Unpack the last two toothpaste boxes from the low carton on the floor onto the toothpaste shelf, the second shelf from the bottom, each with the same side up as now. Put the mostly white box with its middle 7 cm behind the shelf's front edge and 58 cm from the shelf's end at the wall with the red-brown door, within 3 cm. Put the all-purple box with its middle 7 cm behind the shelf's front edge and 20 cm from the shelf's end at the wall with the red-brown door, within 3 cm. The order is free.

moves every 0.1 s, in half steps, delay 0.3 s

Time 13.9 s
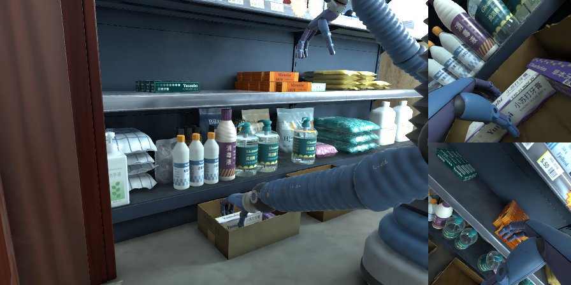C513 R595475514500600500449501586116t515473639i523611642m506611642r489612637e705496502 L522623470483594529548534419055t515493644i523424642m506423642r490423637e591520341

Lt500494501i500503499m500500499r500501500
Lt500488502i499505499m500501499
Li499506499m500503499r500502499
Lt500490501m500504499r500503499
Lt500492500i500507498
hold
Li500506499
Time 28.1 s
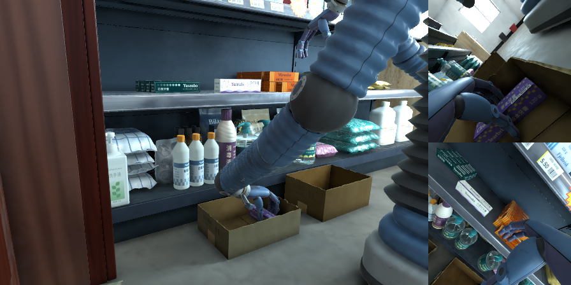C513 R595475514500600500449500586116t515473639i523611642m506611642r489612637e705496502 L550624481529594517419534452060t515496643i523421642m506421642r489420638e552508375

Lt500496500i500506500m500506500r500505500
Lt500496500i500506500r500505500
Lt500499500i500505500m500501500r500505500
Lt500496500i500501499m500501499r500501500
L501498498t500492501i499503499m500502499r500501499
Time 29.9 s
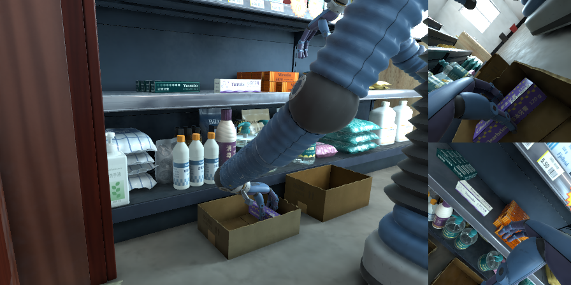C513 R595475514500600500449500586116t515473639i523611642m506611642r489612637e705496502 L550616481529594517419534452040t515486645i523431642m506430642r489429637e550508369

L495384498501496498500e459476444
L489384495501492498500
L481386489501486498500
L469390486500478500500
L461398480500472500500
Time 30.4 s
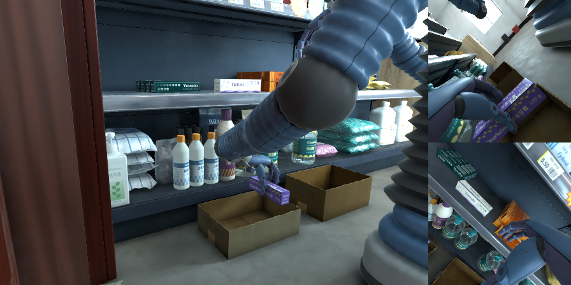C513 R595475514500600500449501586116t515473639i523611642m506611642r489612637e705496502 L549588481528594518420534450040t515486645i523431642m506430642r489429637e539502352

L453402479501468498500
L449412477501464498500e476466430
L447418476500462500500
L447420476500462500500
L449420477502462501500
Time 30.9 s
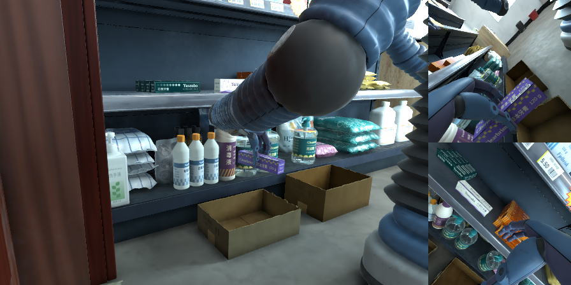C513 R595475514500600500449501586116t515473639i523611642m506611642r489612637e705496502 L538562476523594525436534431040t515486645i523431642m506430642r489429637e532494333

L449422477502462501500
L449422477500462500500
L448420479500462500500
L450420480502462501500
L451420478502464501500
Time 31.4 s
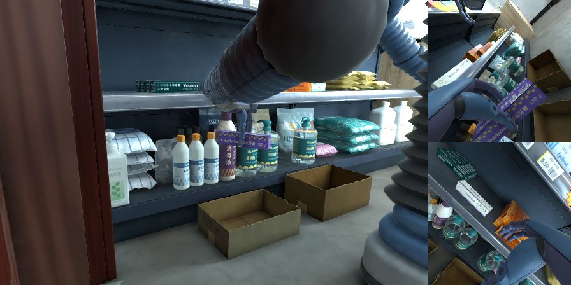C513 R595475514500600500449501586116t515473639i523611642m506611642r489612637e706496502 L523543471513594531464534413040t515486645i523431642m506430642r489429637e526483317

L449420477500464500500
L449420477500462500500e525508474
L450422480500462500500
L449424482500462500500
L444424484499462502500
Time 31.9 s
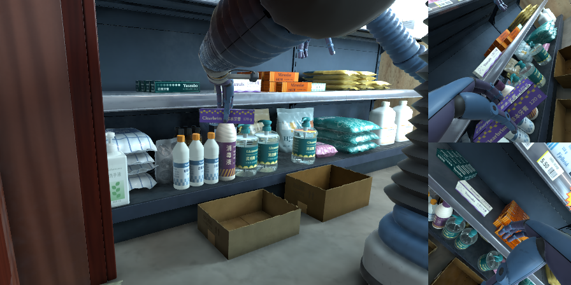C513 R595475514500600500449501586116t515473639i523611642m506611642r489612637e706496502 L508522466501594534495534406040t515486645i523431642m506430642r489429637e526477306

L439426490499460502500
L432428500500462500500
L424436514500464500500
L414442525499468502500
L409454538499474502500e481524586
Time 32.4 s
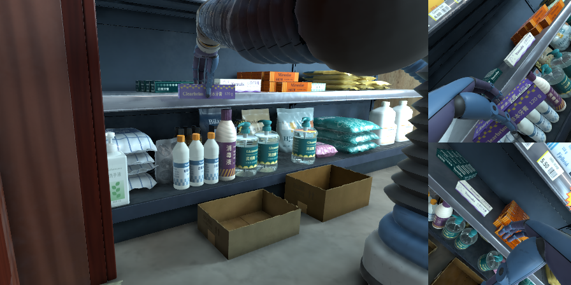C513 R595475514500600500449501586116t515473639i523611642m506611642r489612637e706496502 L492503463490594533528534410040t515486645i523431642m506430642r489429637e534485308

L408464549499480502500
L410478558499486502500
L412488564
L415504567
L420514565
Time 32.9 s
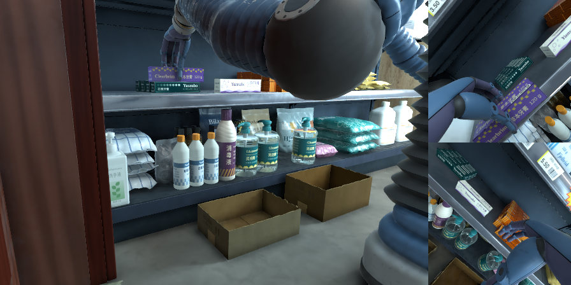C513 R595475514500600500449500586116t515473639i523611642m506611642r489612637e706496502 L467493473483594529547534418040t515486645i523431642m506430642r489429637e528489329

L435522556502500501500
L452526544
L468524532
L479518521
L491508511
